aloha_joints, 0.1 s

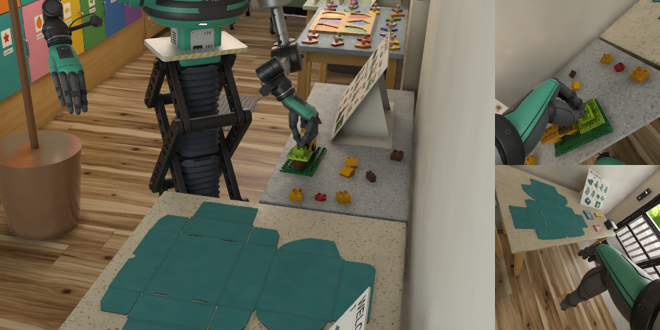R joints 8 141 -50 128 37 5 83, 328 -461 266, 0 0 -100, 100 0 0, 96, tips 15 -12 123, 21 106 124, 4 106 125, -13 107 122, -28 104 102. L joints 11 13 -36 107 -22 -98 77, 432 132 88, 3 -1 -100, -71 -71 -1, 0, tips 14 -41 124, 23 -48 125, 5 -49 124, -10 -40 60, -21 -40 54. Torso joints 337. Base. Camera 1891 -764 843, -81 40 -44, 44 90 2
[0.190, 0.227, -0.624, 1.871, -0.378, -1.709, 1.339, 0.00, 0.014, -0.041, 0.124, 0.023, -0.048, 0.125, 0.005, -0.049, 0.124, -0.010, -0.040, 0.060, -0.021, -0.040, 0.054, 0.138, 2.463, -0.868, 2.228, 0.653, 0.088, 1.448, 1.00, 0.015, -0.012, 0.123, 0.021, 0.106, 0.124, 0.004, 0.106, 0.125, -0.013, 0.107, 0.122, -0.028, 0.104, 0.102, 0.337, 0.000, 0.000, 0.000]

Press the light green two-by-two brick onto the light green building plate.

[0.191, 0.222, -0.624, 1.880, -0.370, -1.731, 1.325, 0.00, 0.016, -0.044, 0.123, 0.024, -0.049, 0.125, 0.005, -0.050, 0.125, -0.010, -0.041, 0.060, -0.021, -0.040, 0.054, 0.138, 2.466, -0.868, 2.228, 0.654, 0.092, 1.449, 1.00, 0.015, -0.012, 0.123, 0.021, 0.106, 0.124, 0.004, 0.106, 0.125, -0.013, 0.107, 0.122, -0.028, 0.104, 0.102, 0.336, 0.000, 0.000, 0.000]
